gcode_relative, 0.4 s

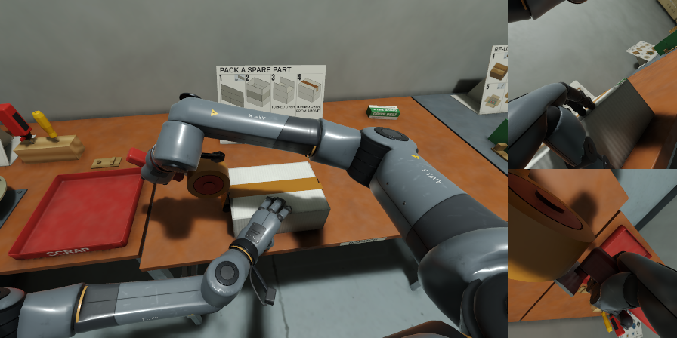R 609 95 1043, 96 11 -25, -26 56 -78, 0, tips 30 73 98, 26 76 122, 6 31 74, -11 23 73. L 421 -159 904, 45 -47 -76, -54 54 -64, 86, tips 17 6 124, 28 -97 125, 6 -97 124, -17 -99 121. Base. Head -14 46. Camera 128 -20 1443, 68 -17 -72, -25 -97 0

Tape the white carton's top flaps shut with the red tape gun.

T1 G91 G1 X-1.0 Y-17.3 Z4.4 A2.2 B-0.1 C0.0 S0.0
T1 M100 (ring) -0.2 0.6 1.5
T2 G91 G1 X0.4 Y0.7 Z0.3 A0.0 B0.0 C0.0 S72.2
T2 M100 (index) -0.2 -2.2 0.5
M100 (base) 0.0 0.0 0.1
